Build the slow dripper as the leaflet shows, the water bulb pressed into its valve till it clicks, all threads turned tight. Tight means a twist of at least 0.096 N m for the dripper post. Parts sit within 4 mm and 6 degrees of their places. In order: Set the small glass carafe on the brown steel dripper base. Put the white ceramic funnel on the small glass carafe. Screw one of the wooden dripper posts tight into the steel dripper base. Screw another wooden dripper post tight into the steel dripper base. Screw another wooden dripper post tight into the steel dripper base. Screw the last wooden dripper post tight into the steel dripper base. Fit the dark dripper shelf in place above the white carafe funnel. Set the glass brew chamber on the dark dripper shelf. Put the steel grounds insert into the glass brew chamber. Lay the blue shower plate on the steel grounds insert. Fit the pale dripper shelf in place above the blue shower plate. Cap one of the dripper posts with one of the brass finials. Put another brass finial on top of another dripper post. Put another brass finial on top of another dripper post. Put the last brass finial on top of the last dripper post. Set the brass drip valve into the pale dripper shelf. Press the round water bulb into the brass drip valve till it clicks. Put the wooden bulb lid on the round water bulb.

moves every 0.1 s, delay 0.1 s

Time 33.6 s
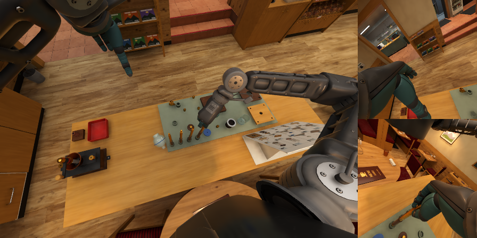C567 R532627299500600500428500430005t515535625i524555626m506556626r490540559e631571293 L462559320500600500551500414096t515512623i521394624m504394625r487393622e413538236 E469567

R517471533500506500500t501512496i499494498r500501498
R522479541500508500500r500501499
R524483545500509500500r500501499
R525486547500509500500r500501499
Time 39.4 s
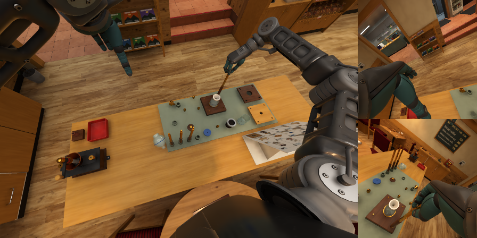C567 R574630378498600500403498476004t515536624i524554625m506556625r490543556e621575303 L462558320500600500551500414096t515512623i521394624m504394625r487393622e413538236 E469567

R500502500501541499500
R501502500501549499500
R501502500500548500500
R500502500500544500500
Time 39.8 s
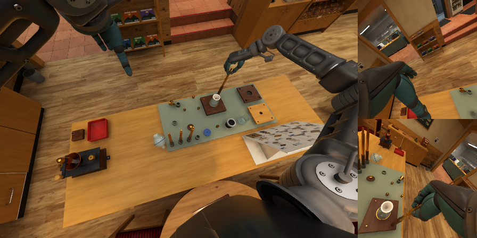C567 R574630378500600501405499531003t516536624i524554625m506555625r490543556e631571293 L462558320500600500551500414096t515512623i521394624m504394625r487393622e413538236 E469567

R500502500500539500500
R500502500500537500500
R501502500500536500500
R501502500500536500500
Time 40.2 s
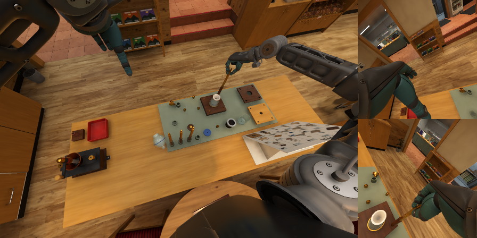C567 R574630377499600500436499577003t515536624i524554625m506555625r490543556e637567285 L462558320500600500551500414096t515512623i521394624m504394625r487393622e413538236 E469567

R501502500500536500500t500515494m499492496
R501502500500538500500
R501501500500541500500
R501501500500544499500
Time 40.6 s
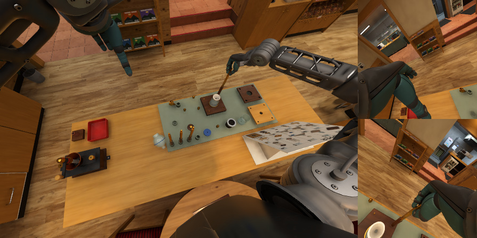C567 R574630377499600500484500599003t514537624i524554625m505555625r490543556e637566284 L462558320500600500551500414096t515512623i521394624m504394625r487393622e413538236 E469567

R501501500500548499500
R501501500500552499500e478514529
R501501500500554499500
R501501500500554499500
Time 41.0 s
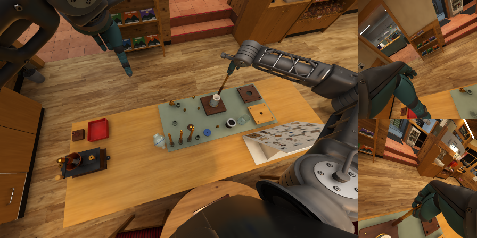C567 R574630377498600500552501586003t514537624i524554625m505555625r490543556e631571293 L462558320500600500551500414096t515512623i521394624m504394625r487393622e413538236 E469567

R501501499500553499500
R501500499500551499500e464511528
R500501499500545499500
R500501499499539499500
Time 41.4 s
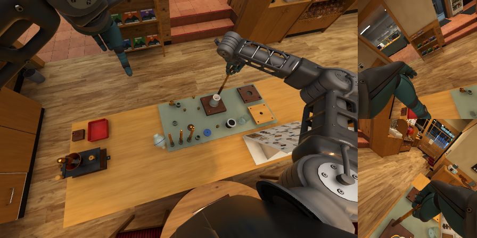C567 R574631377498600501596501527003t514537624i524554625m505555625r490543556e617577306 L462559320500600500551500414096t515512623i521394624m504394625r487393622e413538236 E469567

R500501499499531500500e479495513
R501501499500518500500
R501500499
hold
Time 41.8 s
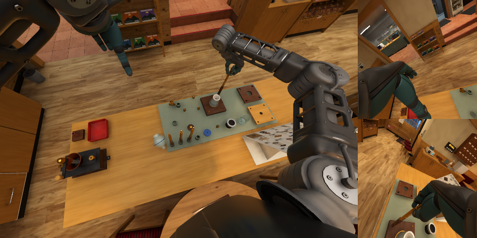C567 R574631377499600501599501490003t514536624i524554625m505555625r490543556e608577311 L462558320500600500551500414096t515512623i521394624m504394625r487393622e413538236 E469567

hold
R500500500500500500500
hold
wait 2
R501500499500499500500t502511497i499494498m500495498
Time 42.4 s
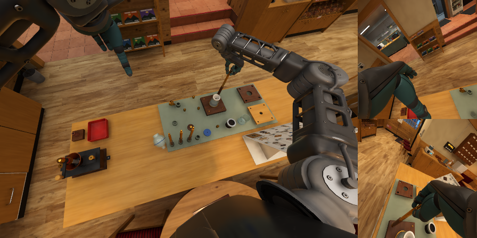C567 R574631377499600501599501489003t514537624i524554625m505555625r490543556e608577312 L462558320500600500551500414096t515512623i521394624m504394625r487393622e413538236 E469567

R501501499t501504499i499498499m500498499
Rt500499500i500501500m500501500
R500501499499496500500t500497500i500504500m500503500
R500501498499479500500t500496500i500505500m500505500
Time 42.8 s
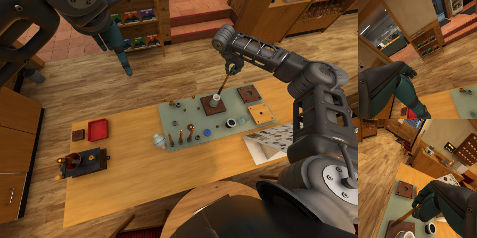C567 R574631377499600501600501490006t514535624i524555625m505556625r490543556e608577312 L462558320500600500551500414096t515512623i521394624m504394625r487393622e413538236 E469567

R500500498500460501500t500493500i500510500m500509500r500498504
R501500498500450501500t500496500i500509500m501507500r500497506
R500500499500448500500t501498500i499505500m501504500r500498507
R500500500500449500500i499500500r500500506
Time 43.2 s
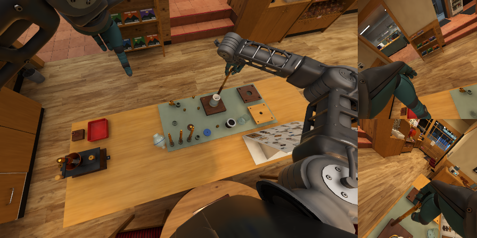C567 R574631377499600500589501546021t514529624i524565625m506564625r490540561e618575306 L462559320500600500551500414096t515512623i521394624m504394625r487393622e413538236 E469567

R501500500500449501500
R501499500500448501500i500499500
R501499500500449501500r500500501
R500500500500451501500
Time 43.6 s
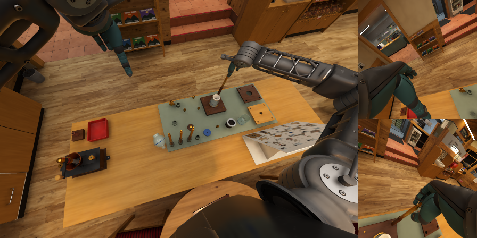C567 R574631376499600500533500595020t515529624i523564625m506564625r490541565e631570293 L462559320500600500551500414096t515512623i521394624m504394625r487393622e413538236 E469567

R501500501500454501500
R501500502500458501500
R501499502500462501500
R501500501500464501500
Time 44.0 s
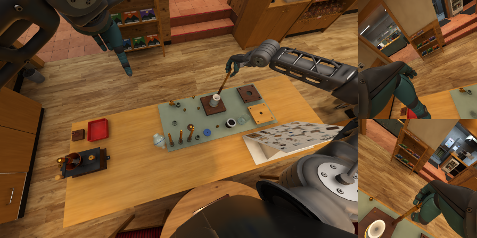C567 R574631377500600500469500595020t515529624i523564625m506564625r490540566e638567284 L462559320500600500551500414096t515512623i521394624m504394625r487393622e413538236 E469567

R501500501500465500500
R500500501500464500500
R499499501500463500500
R499499501500461500500
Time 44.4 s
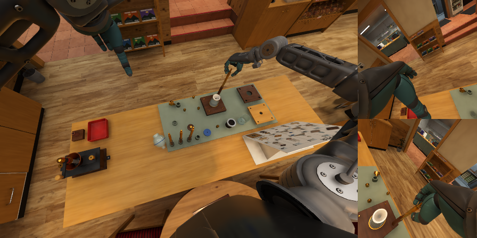C567 R575631377500600500426500567020t515529624i523564625m506564625r490540566e637567285 L462559320500600500551500414096t515512623i521394624m504394625r487393622e413538236 E469567

R500500501500457500500
R500500500499453500500e477509529
R499500500500450500500
R498499501500449500500e463507536
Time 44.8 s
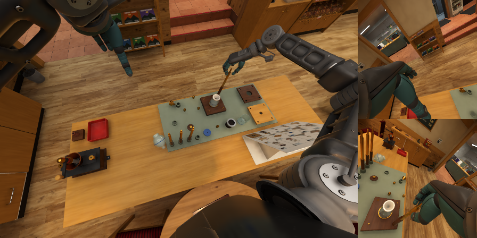C567 R575631377500600500400500510020t515529624i523564625m506564625r490540566e630571294 L462559320500600500551500414096t515512623i521394624m504394625r487393622e413538236 E469567

R499501500499448500500
R499499501500448500500
R499501500500448499500
R499500500500462499500
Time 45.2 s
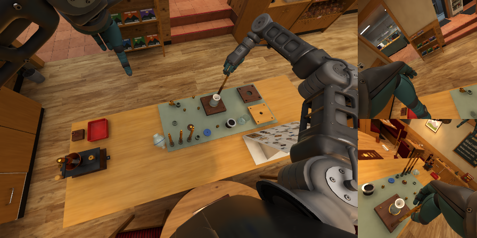C567 R574634379499600501422500438020t515529624i523564625m506564625r490540566e614577311 L462562320500600500552500414096t515512623i521394624m504394625r487393622e414541235 E469567

R500500500499482499500
hold
hold
hold
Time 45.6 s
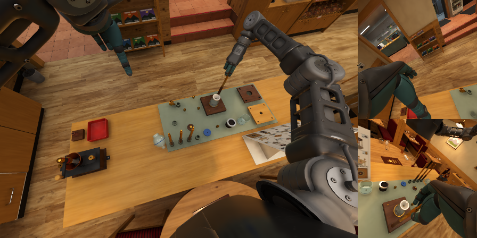C567 R574634379499600500440500420020t515529624i523564625m506564625r490540566e604578316 L462562320500600500552500414096t515512623i521394624m504394625r487393622e414541235 E469567

hold
hold
Rt500505500i500495500m500495500
hold
Ri500495500m500495500
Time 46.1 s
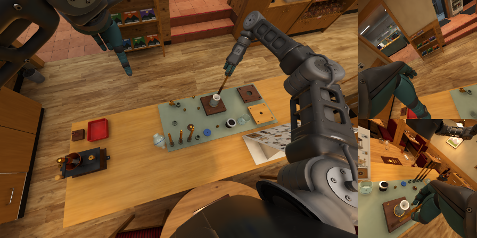C567 R574634379500600500440500420016t515531624i524562625m506562625r490540566e604578316 L462562320500600500552500414096t515512623i521394624m504394625r487393622e414541235 E469567

Rt500504500i500495500m500495500
Rt500504500i500495500m500495500
Rt500499500i500495500m500495500
Ri500494500m500499500
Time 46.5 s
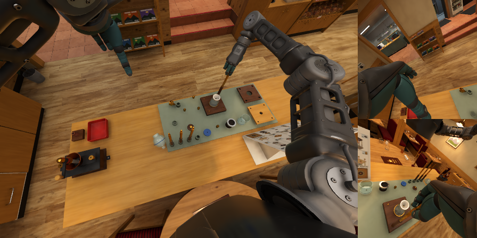C567 R574634379500600500440500420007t515534625i524556626m506556626r490540566e604578316 L462562320500600500552500414096t515512623i521394624m504394625r487393622e414541235 E469567

Rt500506499i500498499m500498499
Rt501514496i499497498m500496497r500500498
Rt501517495i498496497m500494497r500500497
Rt501512496i499496498m500495497
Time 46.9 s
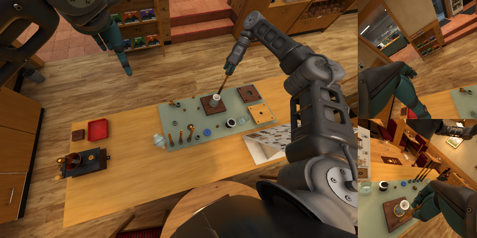C567 R574634379500600500440500420005t515535624i524555625m506556625r490540565e604578316 L462562320500600500552500414096t515512623i521394624m504394625r487393622e414541235 E469567

Ri499495498m499493497r500500497
R500500500501504500500t501512496r500500497
R500500500501523500500
R501500499500541500500t501513496r500501497e539495478
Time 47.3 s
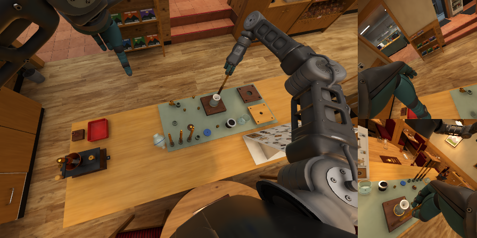C567 R574634379500600501435501424004t515536624i524555625m506555625r490540561e605578316 L462562320500600500552500414096t515512623i521394624m504394625r487393622e414541235 E469567

R501500499500550500500i498494498
R501500499500552500500t502514495r500501497
R501500499500552501500t502516495i498492498m500493497
R501500499500552501500i498492497r500501498
